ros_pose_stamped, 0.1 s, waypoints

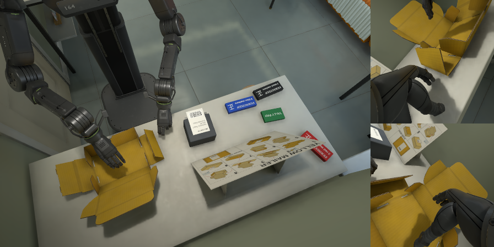R 580 -109 879, 0 0 -100, 94 35 0, 81, tips 13 -12 103, 18 91 103, 4 92 104, -11 92 101, -24 89 85. L 504 106 787, -1 -4 -100, -93 37 0, 51, tips 12 -7 104, 20 -72 105, 6 -71 105, -8 -34 55, -18 -33 49. Base. Camera 899 61 1740, -36 14 -92, 37 93 0
right_pose: {position: {x: 0.5802, y: -0.1087, z: 0.8786}, orientation: {x: 0.571, y: 0.821, z: 0.002, w: 0.001}}
right_gripper: {position: 0.0806}
right_thumb: {thumb_x: 0.0130, thumb_y: -0.0125, thumb_z: 0.1026}
right_index: {index_x: 0.0180, index_y: 0.0912, index_z: 0.1034}
right_middle: {middle_x: 0.0035, middle_y: 0.0915, middle_z: 0.1045}
right_ring: {ring_x: -0.0106, ring_y: 0.0920, ring_z: 0.1011}
right_little: {little_x: -0.0236, little_y: 0.0894, little_z: 0.0845}
left_pose: {position: {x: 0.5041, y: 0.1062, z: 0.7872}, orientation: {x: 0.560, y: -0.828, z: 0.011, w: 0.015}}
left_gripper: {position: 0.0515}
left_thumb: {thumb_x: 0.0122, thumb_y: -0.0072, thumb_z: 0.1043}
left_index: {index_x: 0.0203, index_y: -0.0716, index_z: 0.1051}
left_middle: {middle_x: 0.0055, middle_y: -0.0709, middle_z: 0.1052}
left_ring: {ring_x: -0.0084, ring_y: -0.0339, ring_z: 0.0554}
left_little: {little_x: -0.0180, little_y: -0.0333, little_z: 0.0495}
base: {forward: 0.0000, left: 0.0000, turn_left: 0.000}

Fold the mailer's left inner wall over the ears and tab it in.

right_pose: {position: {x: 0.5796, y: -0.1172, z: 0.8756}, orientation: {x: 0.517, y: 0.856, z: 0.002, w: 0.000}}
right_gripper: {position: 0.0800}
right_thumb: {thumb_x: 0.0131, thumb_y: -0.0125, thumb_z: 0.1027}
right_index: {index_x: 0.0180, index_y: 0.0903, index_z: 0.1034}
right_middle: {middle_x: 0.0035, middle_y: 0.0906, middle_z: 0.1045}
right_ring: {ring_x: -0.0106, ring_y: 0.0911, ring_z: 0.1011}
right_little: {little_x: -0.0241, little_y: 0.0894, little_z: 0.0846}
left_pose: {position: {x: 0.5116, y: 0.1020, z: 0.7833}, orientation: {x: 0.559, y: -0.826, z: 0.045, w: 0.054}}
left_gripper: {position: 0.0524}
left_thumb: {thumb_x: 0.0123, thumb_y: -0.0073, thumb_z: 0.1043}
left_index: {index_x: 0.0207, index_y: -0.0723, index_z: 0.1051}
left_middle: {middle_x: 0.0055, middle_y: -0.0711, middle_z: 0.1052}
left_ring: {ring_x: -0.0085, ring_y: -0.0340, ring_z: 0.0547}
left_little: {little_x: -0.0179, little_y: -0.0333, little_z: 0.0496}
base: {forward: -0.0002, left: 0.0001, turn_left: 0.000}
